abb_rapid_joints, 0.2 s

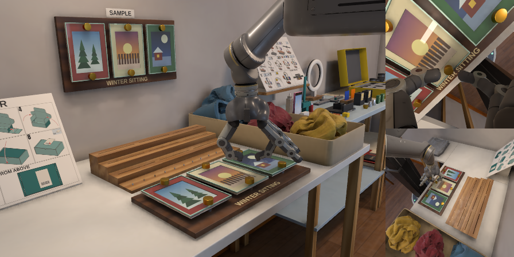R joints 79 82 45 135 80 -66 59, 316 -127 94, -5 -3 -100, -93 -36 6, 30, tips 0 -28 158, 30 125 157, 0 25 160, -30 123 159. Torso joints 987. Camera 16 666 401, 50 -83 -25, -86 -51 -3
MoveAbsJ [78.8,81.6,44.6,135.4,80.2,-65.7,58.9], vmax, fine, tool0;
g_MoveTo 30.1;
Set_thumb [0.0,-28.3,157.9];
Set_index [30.3,124.7,156.9];
Set_middle [0.0,25.1,159.8];
Set_ring [-30.3,122.7,158.9];
Set_torso [986.6];

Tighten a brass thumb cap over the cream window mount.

MoveAbsJ [78.1,83.1,44.4,136.1,79.9,-67.6,60.4], vmax, fine, tool0;
g_MoveTo 29.9;
Set_thumb [0.0,-28.4,157.8];
Set_index [30.3,124.8,156.8];
Set_middle [0.0,25.8,159.9];
Set_ring [-30.3,124.7,157.2];
Set_torso [989.7];
